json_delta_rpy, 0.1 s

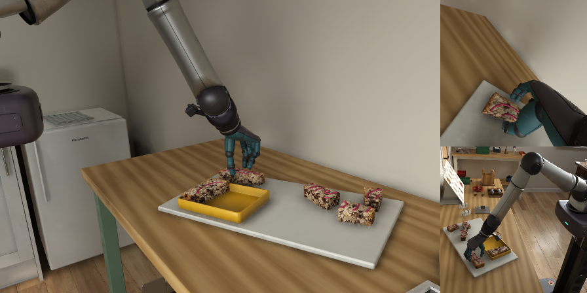R 630 39 52, 0 0 -100, 95 32 0, 52, tips 15 13 125, 23 80 125, 7 80 125, -10 40 66, -22 39 59. Camera 72 -752 386, 51 82 -27, 84 -55 -6

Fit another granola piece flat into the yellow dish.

{}
